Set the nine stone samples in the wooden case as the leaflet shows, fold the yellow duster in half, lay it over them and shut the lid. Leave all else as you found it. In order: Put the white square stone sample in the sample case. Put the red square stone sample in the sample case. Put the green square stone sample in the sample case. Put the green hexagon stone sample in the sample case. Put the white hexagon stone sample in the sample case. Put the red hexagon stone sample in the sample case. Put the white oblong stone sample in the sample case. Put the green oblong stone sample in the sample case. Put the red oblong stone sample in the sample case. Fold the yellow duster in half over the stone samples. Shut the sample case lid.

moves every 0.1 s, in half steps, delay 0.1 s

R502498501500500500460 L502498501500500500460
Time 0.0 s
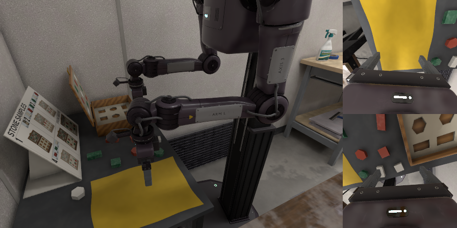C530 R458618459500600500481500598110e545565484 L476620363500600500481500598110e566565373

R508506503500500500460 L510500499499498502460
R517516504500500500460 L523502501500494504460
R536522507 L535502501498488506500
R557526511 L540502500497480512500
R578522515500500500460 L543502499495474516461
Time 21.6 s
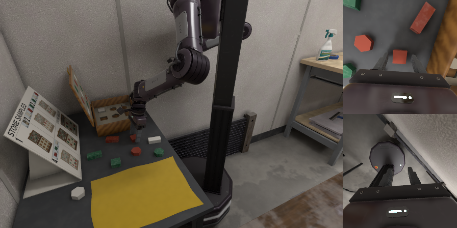C530 R517622554500600500531500595044e603537549 L452645441480597489452500588064e512543392

hold
hold
hold
hold
hold
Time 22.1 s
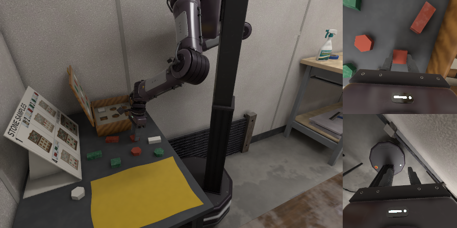C530 R517622554500600500531500595044e603537549 L452646441480597489452501588037e512543392

hold
L500490502500500500494
L500478502
L502458500
L502434502e515486487
L489422513e516502503
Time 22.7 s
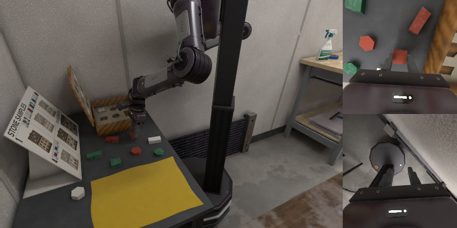C530 R517622554500600500531500595044e603537549 L452639441480597489452500588037e513542391

L468424530500502500500e517536537
L449440546500502500500
L433464561500504500500
L425484569500504500500
L423494571500504500500
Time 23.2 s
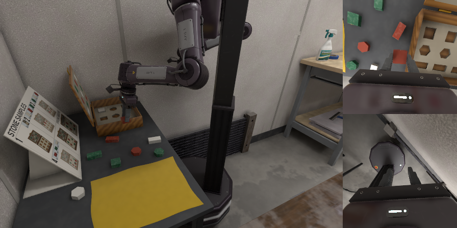C530 R517622554499600500531500595044e603537550 L439624452480597490454500589037e515552404

L425498569500504500500
L425498569500504500500
L425498569500504502500
L427498569500504502500e415498546
L427504565500504502500
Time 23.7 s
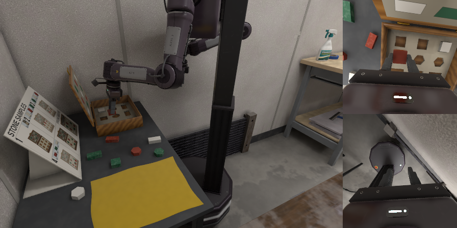C530 R517622554500600500531500595044e603537550 L418624472480597490457501590037e496561424

L429516565502504500500
L440534556
L459552539
L478556521
L494544506
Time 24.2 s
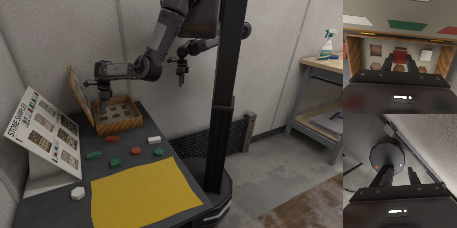C530 R517622554500600500531500595044e603537550 L402633486480598490459501591037e476557435

L502526498500500502500
L504510496
hold
hold
L504504500
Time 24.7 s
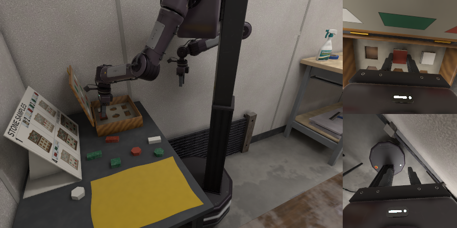C530 R517622554500600500531500595044e603537550 L401638486479597490459500591037e473556436

L506510500
L506512500500502500500
L504512500
L500512500
L502510500
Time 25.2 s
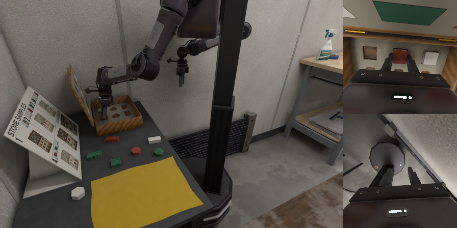C530 R517622554500600500531500595044e603537550 L402641486479597490460501592037e473556436

L502506500
L502502500
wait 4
L502498498
hold
hold
hold
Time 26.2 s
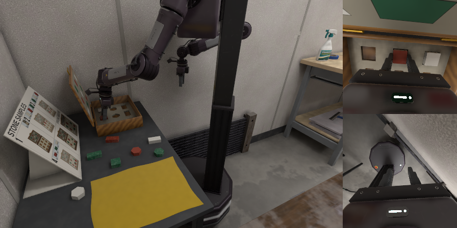C530 R517622554500600500531500595044e603537550 L402643486479597490460500592037e473555436

L500498498500500500510
hold
L502498500
hold
L502490500
L502476498502500500500
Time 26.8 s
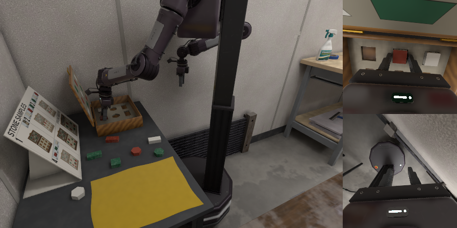C530 R517622554500600500531500595044e603537550 L402643486479597490460501592047e473555436

L504456494
L509436485e515506481
L519434461e526508472
L529448430500500498500
L538468410502502494517
